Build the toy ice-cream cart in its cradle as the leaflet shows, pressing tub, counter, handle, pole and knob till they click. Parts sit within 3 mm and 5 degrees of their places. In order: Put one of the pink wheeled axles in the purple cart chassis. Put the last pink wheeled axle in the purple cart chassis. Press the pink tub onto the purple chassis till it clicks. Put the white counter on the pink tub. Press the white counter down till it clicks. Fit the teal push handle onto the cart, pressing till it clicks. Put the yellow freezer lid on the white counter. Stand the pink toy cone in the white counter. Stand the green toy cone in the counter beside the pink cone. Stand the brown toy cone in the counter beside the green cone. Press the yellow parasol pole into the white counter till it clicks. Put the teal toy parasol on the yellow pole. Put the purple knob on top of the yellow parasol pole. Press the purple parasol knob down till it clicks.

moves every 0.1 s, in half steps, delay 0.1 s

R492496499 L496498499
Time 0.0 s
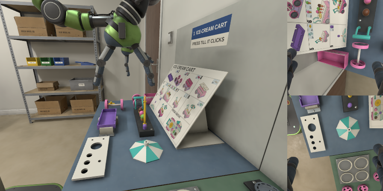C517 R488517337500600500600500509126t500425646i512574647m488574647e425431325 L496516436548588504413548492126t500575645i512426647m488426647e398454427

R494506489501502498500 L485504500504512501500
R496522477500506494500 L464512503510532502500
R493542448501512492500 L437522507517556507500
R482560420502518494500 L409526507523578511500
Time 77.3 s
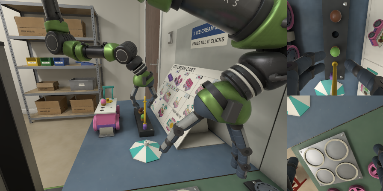C517 R531549303483598502597518483126t500425646i512574647m488574647e484452306 L502555387499600500600501509032t500525645i512476647m488476647e404488416

hold
hold
L497522501
L497544503
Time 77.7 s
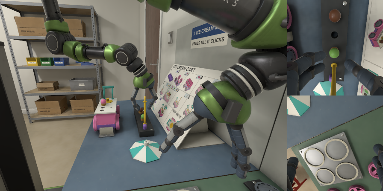C517 R531549303483598502597518483126t500425646i512574647m488574647e484452306 L502556387500600500600500509032t500525645i512476647m488476647e404488416

L497552503
L497546501
L497534501
L497522501
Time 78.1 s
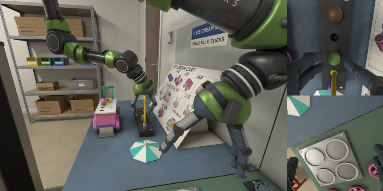C517 R531549303483598502597518483126t500425646i512574647m488574647e484452306 L502564387500600500600500509032t500525645i512476647m488476647e405488416

hold
hold
hold
Lt500496500i500505500m500504500
Lt500489500i500511500m500511500
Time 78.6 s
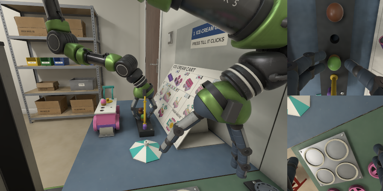C517 R531549303483598502597517483126t500425646i512574647m488574647e484452306 L502567387500600500600500509032t500525645i512476647m488476647e406488415

Lt500497499i500503499m500503499
Lt500498500i500503500m500502500
Lt500499500i500501500m500501500
Lt500494499i500505499m500505499
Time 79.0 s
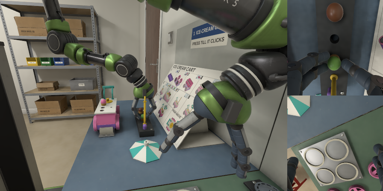C517 R531549303483598502597518483126t500425646i512574647m488574647e484452306 L502567387500600500600500509021t500519645i512482647m488481646e406488415

Lt500491497i500508497m500507498
Lt500500501i500501500m500501500
Lt500497499i500503499m500503499
Lt500493497i500506498m500506498
